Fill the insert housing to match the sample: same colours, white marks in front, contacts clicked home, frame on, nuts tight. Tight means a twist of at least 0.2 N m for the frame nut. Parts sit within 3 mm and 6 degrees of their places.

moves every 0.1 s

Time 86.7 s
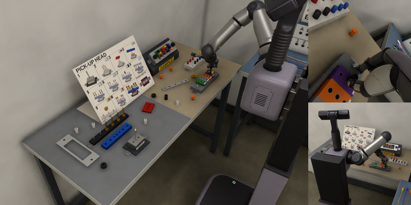C541 R582731591499600500560500580001t513530604i515549606m506538553r492536547e622634576

Rt501504499i500496499
R500499499t500499500i500501500
Rt500498500i500502500
Rt500497500i500503500
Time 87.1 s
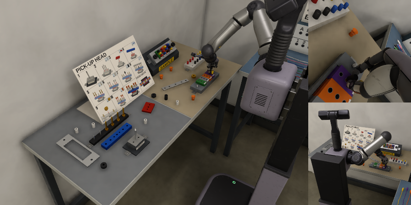C541 R582731591499600500560500580003t513528604i515551606m506538553r492536547e622634576

Rt501496500i500504500
hold
Rt500498500i499503500m500499503r500499503
Rm500499506r500498505
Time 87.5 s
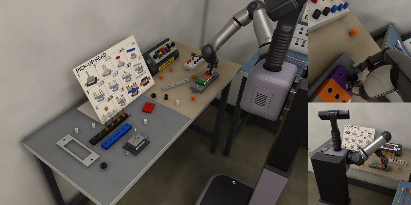C541 R582731591499600500560500580009t513524604i515554606m506538554r492535548e622634576

R499493503i498501500m500499506r500498505
R497482510t500499500m499500505r500499505
R495478524m499500504
R492483541m500500502
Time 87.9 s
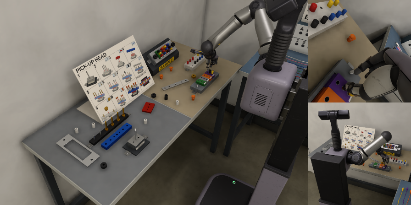C541 R581726596499600500560501580009t513524604i513556606m505536561r492534554e624633576

R489491556m500500501r500500501
R487496564m500500501
R486498567
R487499568
